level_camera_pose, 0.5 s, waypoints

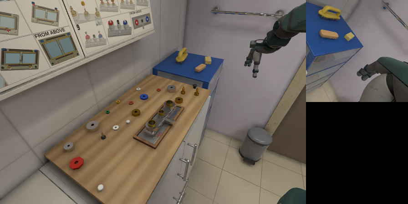R 447 331 674, 1 100 0, 18 0 98, 96, tips 15 -12 123, 21 106 124, 4 106 125. Base. Camera 553, -1 61 80, 100 2 0
R612583418501600500518500598096t500500500i500500500m500500500 B500500500

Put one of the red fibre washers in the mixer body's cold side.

B525500500
